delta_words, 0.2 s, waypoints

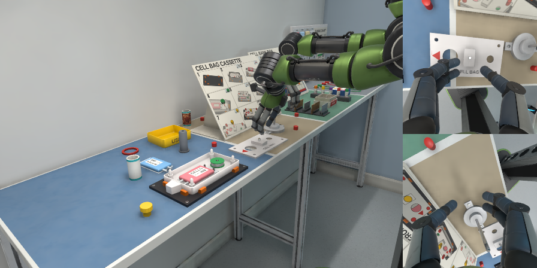R 331 310 1156, 18 98 -8, 45 -16 -88, 46, tips 0 -32 145, 12 30 146, -12 30 146. L 193 320 929, -17 93 33, 71 -11 69, 37, tips 0 28 145, 12 -26 146, -12 -26 146. Base. Camera 1248, -2 34 94, 100 5 0

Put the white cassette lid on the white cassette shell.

R right 58 down 3 away 93 tipaway 4 cw 12 tipleft 5 open 1t500500500i500499500m500500500 L near 1 cw 1 close 1t500500500i500500500m500500500 B501500500
